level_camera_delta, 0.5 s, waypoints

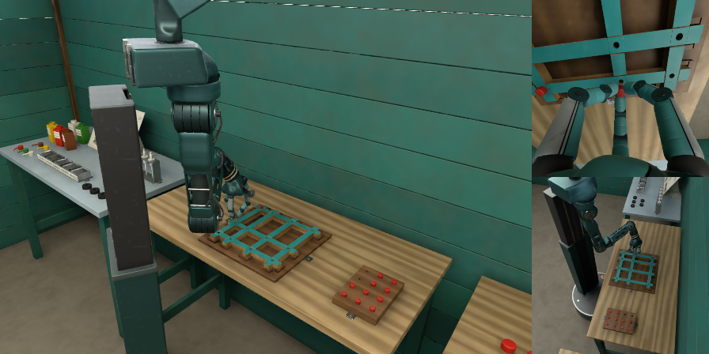R -96 765 1292, 1 100 -1, -97 1 -24, 10, tips 0 -12 152, 12 7 152, -11 7 151. Base. Camera 836, 1 43 90, 100 -2 0

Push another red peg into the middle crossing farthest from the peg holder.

R500505500501500501490t500512494i485491491m514492491 B500500500
